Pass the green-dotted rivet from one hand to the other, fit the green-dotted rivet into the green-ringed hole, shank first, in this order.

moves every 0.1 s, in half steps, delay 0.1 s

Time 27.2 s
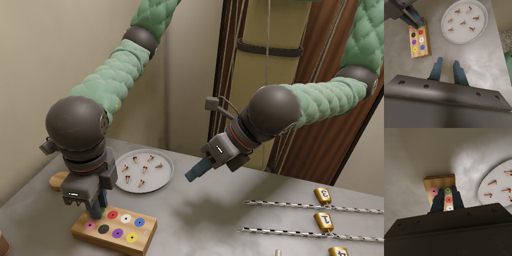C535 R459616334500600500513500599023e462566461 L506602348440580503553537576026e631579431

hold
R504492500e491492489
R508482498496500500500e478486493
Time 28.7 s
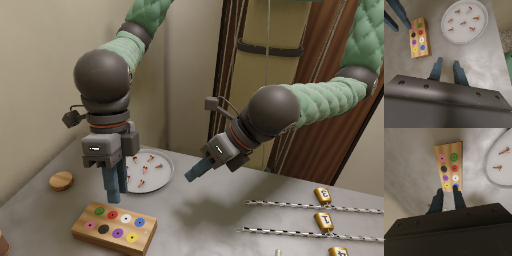C535 R472599329507595469516530594024e455565471 L506602348440580503554537576026e631579431

hold
hold
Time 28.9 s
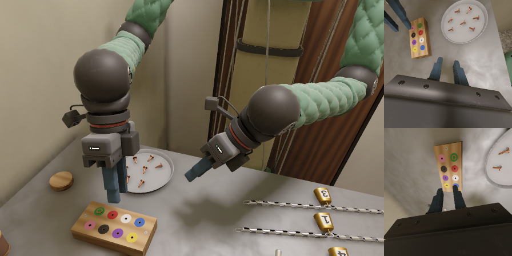C535 R472599329507595469516530594024e455565471 L506602348440580503554537576026e631579431

hold
hold
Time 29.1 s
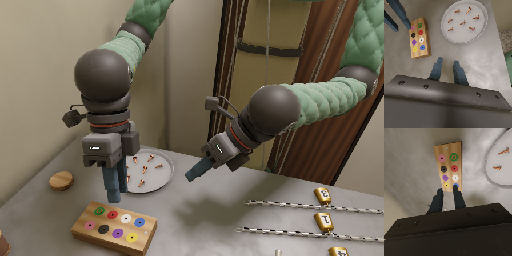C535 R472599329507595469515530594024e455565471 L506602348440580503554537576026e631579431

hold
hold
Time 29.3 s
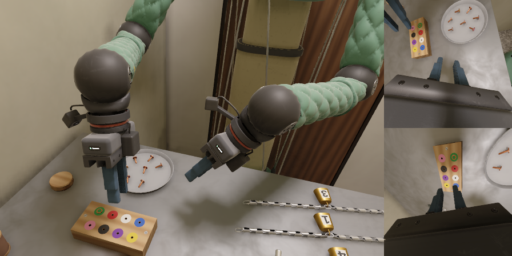C535 R472599329507595469515530594024e455565471 L506602348440580503554537576026e631579431

done
